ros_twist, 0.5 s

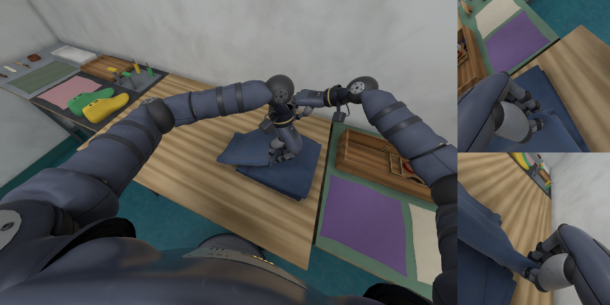R 634 -133 153, 17 16 -97, 29 94 21, 2, tips 18 35 124, 22 53 126, 2 51 127, -13 47 122, -28 49 109. L 422 -79 151, -4 24 -97, 29 93 21, 2, tips 13 -31 124, 21 -47 125, 4 -48 126, -13 -48 122, -28 -49 110. Base. Head 12 56. Camera 120 14 599, 55 12 -83, 21 -98 0

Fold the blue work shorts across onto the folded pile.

right_twist: {linear: {x: -0.025, y: -0.080, z: -0.051}, angular: {x: 0.10, y: -0.04, z: -0.01}}
right_gripper: {position: 0.000}
right_thumb: {thumb_x: 0.000, thumb_y: 0.000, thumb_z: 0.000}
right_index: {index_x: 0.000, index_y: 0.000, index_z: 0.000}
right_middle: {middle_x: 0.000, middle_y: 0.000, middle_z: 0.000}
right_ring: {ring_x: 0.000, ring_y: 0.000, ring_z: 0.000}
right_little: {little_x: 0.000, little_y: 0.000, little_z: 0.000}
left_twist: {linear: {x: -0.024, y: -0.081, z: -0.054}, angular: {x: 0.09, y: -0.03, z: 0.01}}
left_gripper: {position: 0.000}
left_thumb: {thumb_x: 0.000, thumb_y: 0.000, thumb_z: 0.000}
left_index: {index_x: 0.000, index_y: 0.000, index_z: 0.000}
left_middle: {middle_x: 0.000, middle_y: 0.000, middle_z: 0.000}
left_ring: {ring_x: 0.000, ring_y: 0.000, ring_z: 0.000}
left_little: {little_x: 0.000, little_y: 0.000, little_z: 0.000}
cmd_vel: {linear: {x: 0.000, y: 0.000}, angular: {z: 0.000}}
head: {pan: 0.00, tilt: 0.00}
